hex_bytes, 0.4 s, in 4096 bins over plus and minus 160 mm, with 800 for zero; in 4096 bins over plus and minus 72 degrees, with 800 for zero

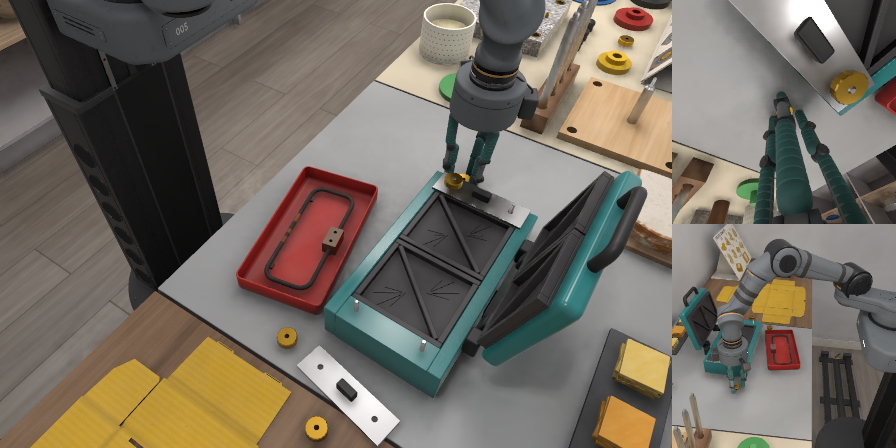R 224 629 635, -1 100 0, -64 0 -77, 36. Base. Camera 647, 1 77 64, 100 -1 0

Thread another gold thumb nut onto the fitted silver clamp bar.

8047FD809800800800D96800800800
